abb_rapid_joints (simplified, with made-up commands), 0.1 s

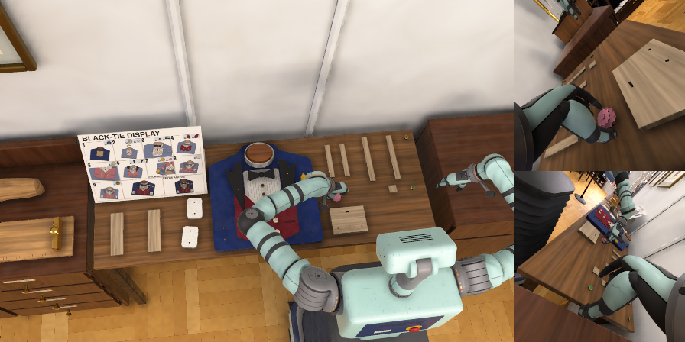R joints 21 77 -10 106 137 -91 -28, 400 -338 999, -1 0 -100, 21 98 0, 40, tips 13 3 104, 12 76 105, 6 36 63. L joints 66 47 -74 100 93 -47 -1, 455 39 883, 0 -3 -100, -25 97 -3, 28, tips 13 -12 104, 13 -68 105, 6 -37 62. Torso joints 281. Base. Camera -230 485 2761, 40 -8 -91, -12 -99 3
T_ROB_R: MoveAbsJ [21.2,77.5,-10.2,106.2,137.4,-91.2,-27.9], v10, fine, tool0;
T_ROB_R: g_MoveTo 40.5;
T_ROB_R: Set_thumb [12.6,2.9,104.4];
T_ROB_R: Set_index [12.1,75.7,105.2];
T_ROB_R: Set_middle [5.5,36.1,62.6];
T_ROB_L: MoveAbsJ [65.9,46.9,-74.1,99.7,93.5,-47.5,-1.1], v10, fine, tool0;
T_ROB_L: g_MoveTo 28.1;
T_ROB_L: Set_thumb [13.0,-11.7,104.3];
T_ROB_L: Set_index [13.1,-67.7,105.2];
T_ROB_L: Set_middle [5.6,-37.1,61.9];
Set_torso [280.6];
Set_base [0.0,0.0,0.0];

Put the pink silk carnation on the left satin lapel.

T_ROB_R: g_MoveTo 40.6;
T_ROB_R: Set_thumb [12.7,2.8,104.4];
T_ROB_R: Set_index [12.1,76.4,105.4];
T_ROB_R: Set_middle [5.6,36.2,61.8];
T_ROB_L: MoveAbsJ [65.5,46.6,-74.1,99.4,93.2,-47.2,-1.5], v30, fine, tool0;
T_ROB_L: g_MoveTo 28.0;
T_ROB_L: Set_thumb [13.2,-11.5,104.3];
T_ROB_L: Set_index [13.2,-67.5,105.7];
T_ROB_L: Set_middle [5.6,-37.1,62.0];
Set_base [0.0,-0.2,0.0];
